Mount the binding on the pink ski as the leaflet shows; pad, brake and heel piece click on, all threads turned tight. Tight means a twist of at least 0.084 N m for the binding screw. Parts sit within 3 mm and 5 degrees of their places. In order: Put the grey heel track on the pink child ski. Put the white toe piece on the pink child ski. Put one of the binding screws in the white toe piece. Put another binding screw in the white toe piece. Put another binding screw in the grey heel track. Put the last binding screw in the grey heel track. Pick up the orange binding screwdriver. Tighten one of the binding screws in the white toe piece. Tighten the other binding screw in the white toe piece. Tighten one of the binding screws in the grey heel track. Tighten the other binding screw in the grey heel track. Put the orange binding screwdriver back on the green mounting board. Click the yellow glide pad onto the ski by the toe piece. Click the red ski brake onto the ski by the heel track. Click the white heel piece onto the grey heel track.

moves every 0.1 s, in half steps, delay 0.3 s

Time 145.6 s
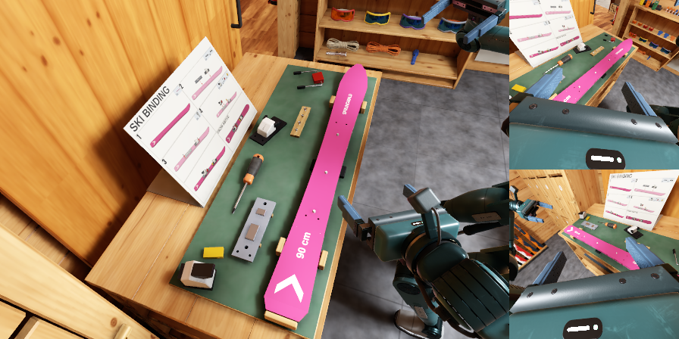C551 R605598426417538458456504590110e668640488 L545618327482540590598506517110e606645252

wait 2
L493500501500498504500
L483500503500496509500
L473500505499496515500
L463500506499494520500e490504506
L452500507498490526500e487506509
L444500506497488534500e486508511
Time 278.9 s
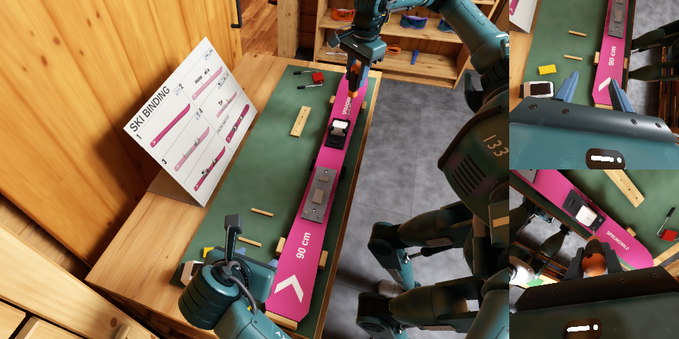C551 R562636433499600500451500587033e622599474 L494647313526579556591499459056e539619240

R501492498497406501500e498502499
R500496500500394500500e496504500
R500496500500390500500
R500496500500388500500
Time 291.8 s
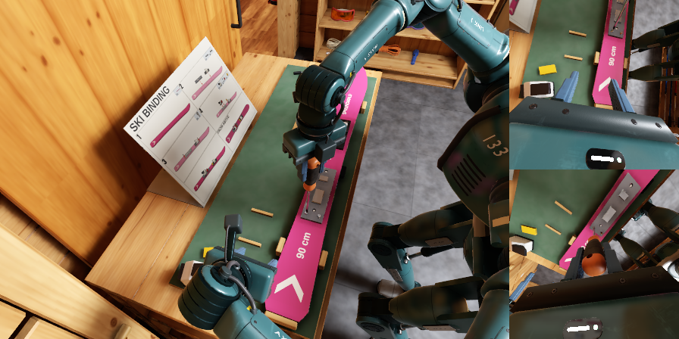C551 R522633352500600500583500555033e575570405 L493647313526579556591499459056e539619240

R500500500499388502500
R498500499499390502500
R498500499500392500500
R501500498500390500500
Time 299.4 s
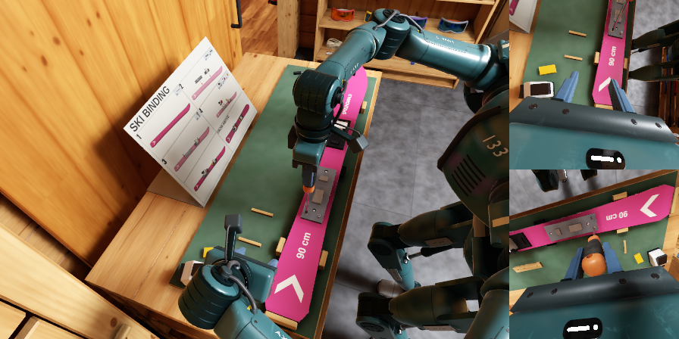C551 R522635352502600499458499409033e565592413 L494647313526579556591499459056e539619240

R498506499501610498500
R498506499501610498500
R500506500500608500500
R500506500500610500500
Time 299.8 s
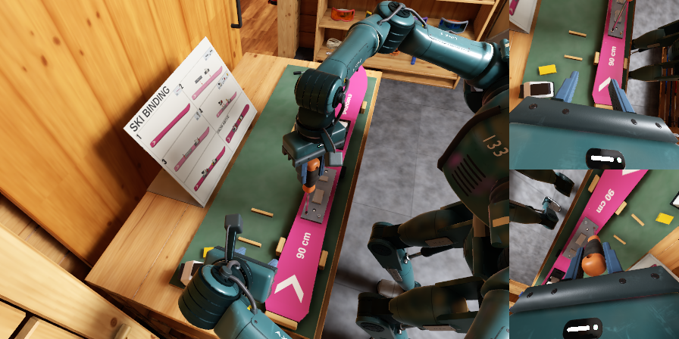C551 R522635352500600498406500466033e566589413 L494647313526579556591499459056e539619240

R499506502500610500500e509478495
R499506502501610498500
R499506502501610498500
R500506500501610498500
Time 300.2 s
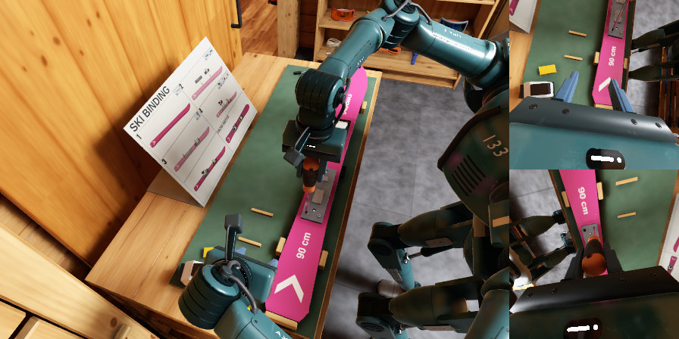C551 R522635352499600498410500543033e568585413 L494647313526579556591499459056e539619240

R502506501503610499500
R502506501503612499500
R502506501501610498500e512474486
R502506501501610498500
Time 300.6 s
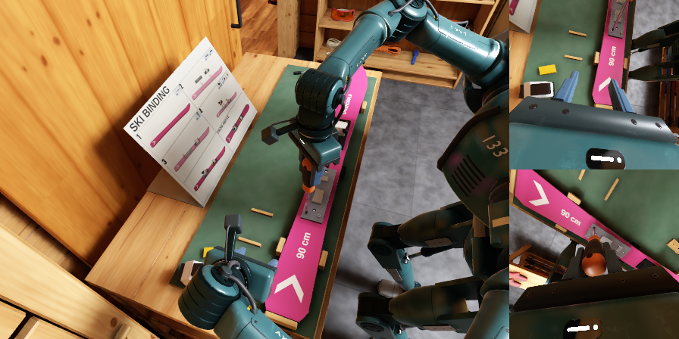C551 R522635352499600499469501595033e569581411 L494647313526579556591499459056e539620240

R502506501501612498500
R502506501501610498500
R502506501501610498500
R503506499501612498500
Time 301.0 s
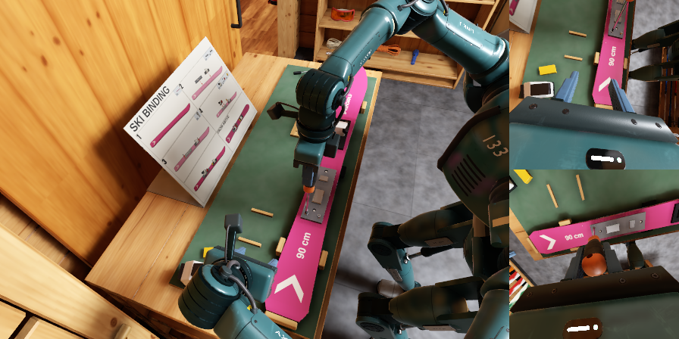C551 R522635352499600499547501588033e572576409 L494647313526579556591499459056e539619240

R503506499501612498500
R501506498501610498500
R501506498501610498500
R501504498501600498500
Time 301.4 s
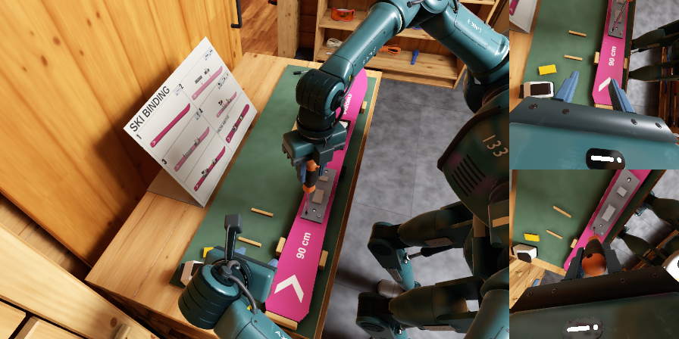C551 R522635352500600500596500527033e574571406 L494647313526579556591499459056e539619240

R500496500501548498500
R500488500501490498500
R502488501500438500500
R500496500497406501500
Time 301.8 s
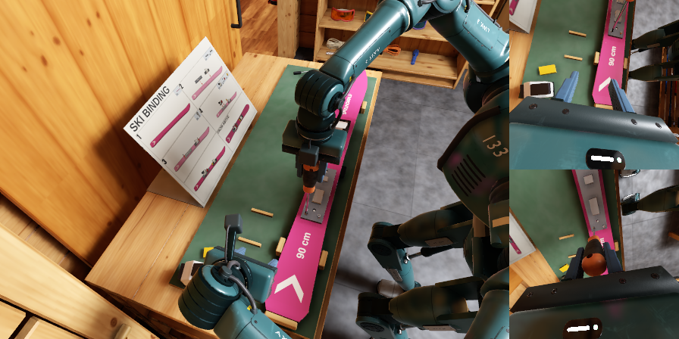C551 R522635352501600500590499457033e577567401 L494647313526579556591499459056e539619240

R499500502498392499500e488516519
R499500502500390500500
R498500499499392502500
R500500500499388502500
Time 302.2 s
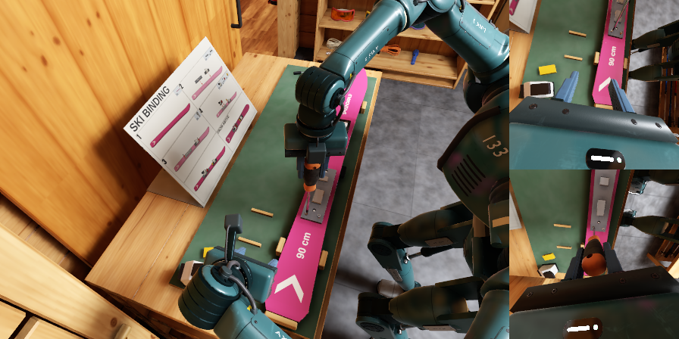C551 R522634352501600500600499506033e576569403 L494647313526579556591499459056e539619240

R499500502500388500500
R498500499500390500500
R498500499499392502500
R500500500499390502500
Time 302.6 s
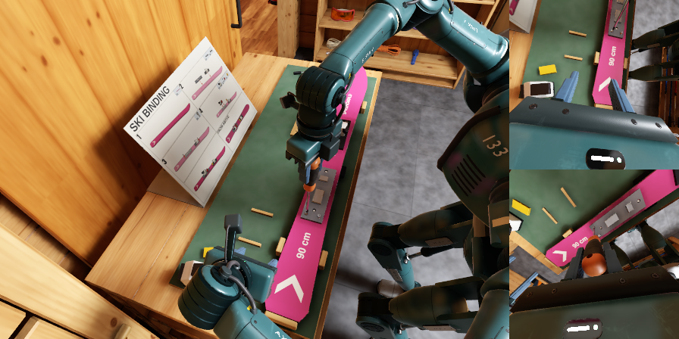C551 R522634352500600500563500578033e573573407 L493647313526579556591499459056e539619240

R500500500500388500500
R499500497500390500500
R499500497498392499500
R500500500500388500500
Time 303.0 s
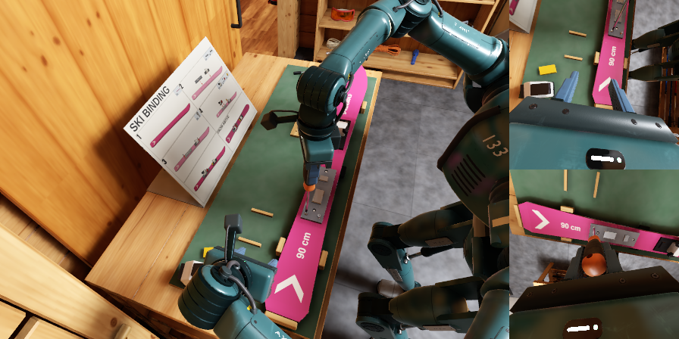C551 R522634352499600499486501599033e571578410 L494647313526579556591499459056e539619240

R500500500499390502500e494514504
R501500498500390500500
R501498498500388500500
R501500498500388500500
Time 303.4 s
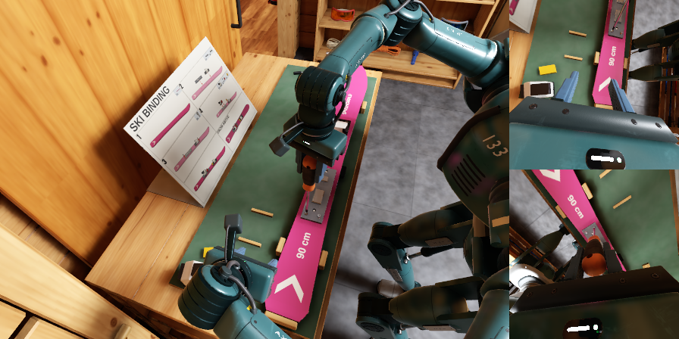C551 R522634352500600499418500557033e568583412 L493647313526579556591499459056e539619240

R500500500498390499500
R502500501498390499500
R502500501500392500500
R502502501499394502500
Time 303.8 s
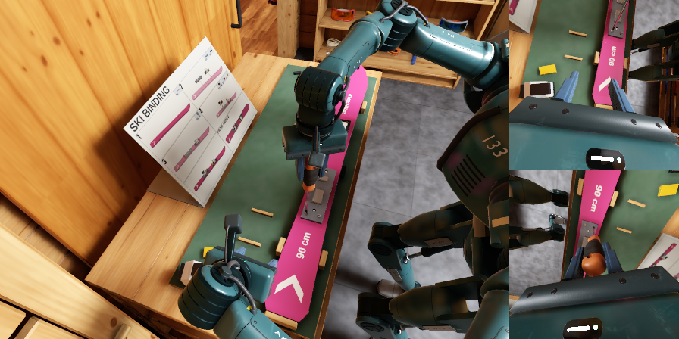C551 R522634352500600498403500478033e567587413 L493647313526579556591499459056e539619240

R501508498499418502500
R500514500500448500500
R500510500500476500500
hold
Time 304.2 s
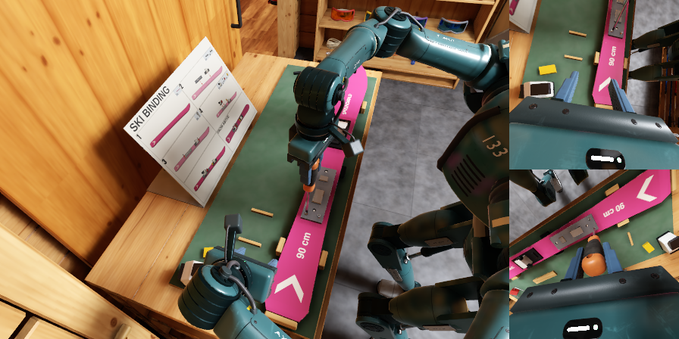C551 R522634352501600498446499416033e566591413 L493647313526579556591499459056e539619240

hold
hold
R498506499501544498500
R498506499501590498500e504486500
R500506500500610500500
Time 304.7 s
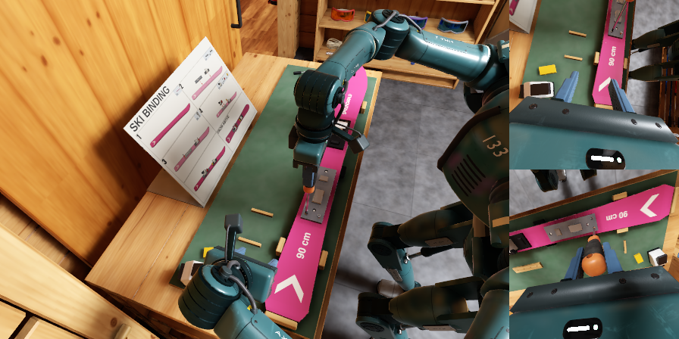C551 R522635352501600498461499408033e565593413 L494647313526579556591499459056e539619240

R500506500500612500500
R498506499501610498500
R498506499501610498500
R500506500501612498500
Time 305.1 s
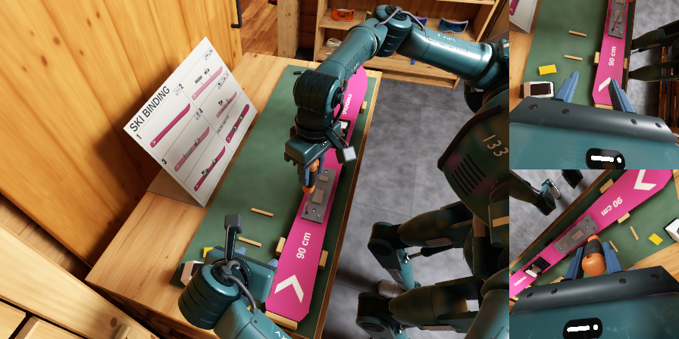C551 R522635352501600498421499439033e566590413 L494647313526579556591499459056e539619240

R500506500500612500500
R500506500500610500500e509476495
R500506500501610498500
R500506500501610498500
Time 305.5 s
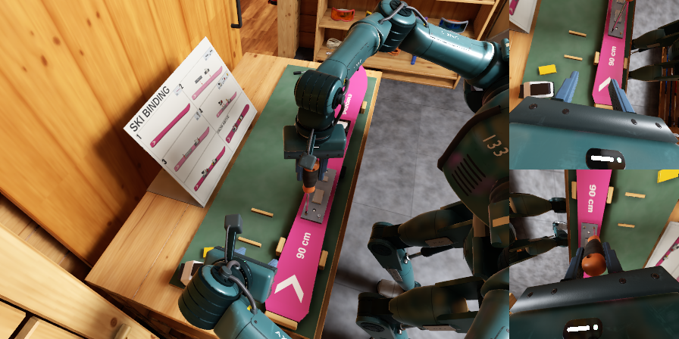C551 R522635352500600498401500515033e567587413 L494647313526579556591499459056e539619240

R502506501501610498500
R502506501501612498500
R502506501501610498500
R502506501501610498500
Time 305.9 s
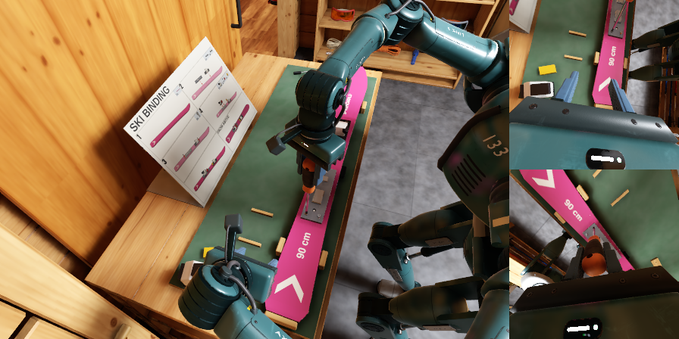C551 R522636352499600499442501581033e569582412 L494647313526579556591499459056e539619240

R502506501501610498500e512474484
R502506501501610498500
R503506499501612498500
R503506499501612498500
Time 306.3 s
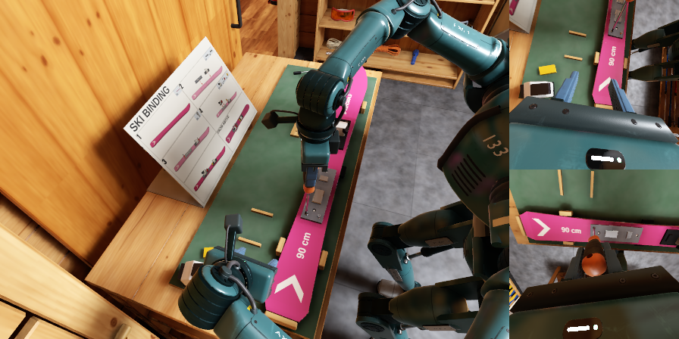C551 R522636352499600499519501598033e571578410 L494647313526579556591499459056e539619240

R503506499501612498500
R503506499501610498500
R501506498501612498500
R501506498501610498500
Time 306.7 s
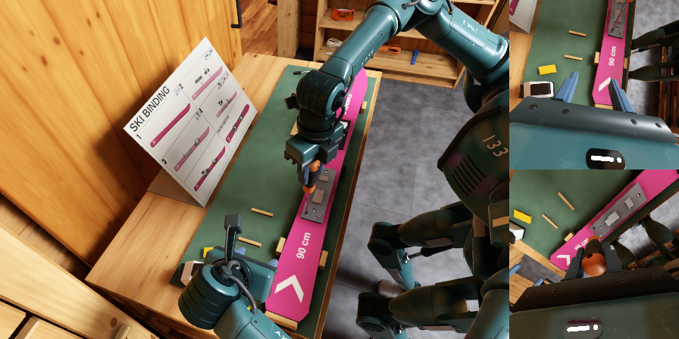C551 R522636352499600500584501554033e573573407 L494647313526579556591499459056e539619240

R501504498499600497500
R500496500499550497500
R500490500501492498500
R502490501500438500500
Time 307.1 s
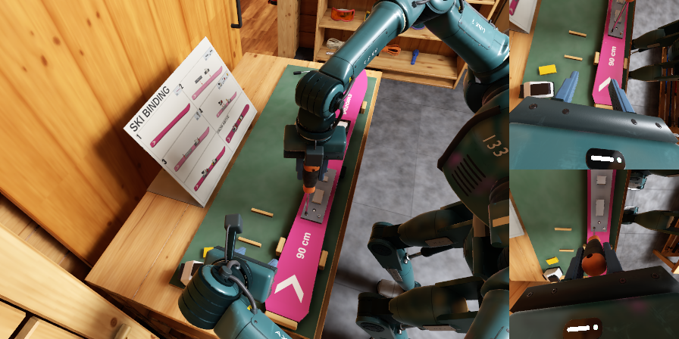C551 R522636352500600500597500477033e576569402 L494647313526579556591499459056e539619240

R500494500499406502500
R499498502498392499500
R497500501500390500500
R498500499499390502500
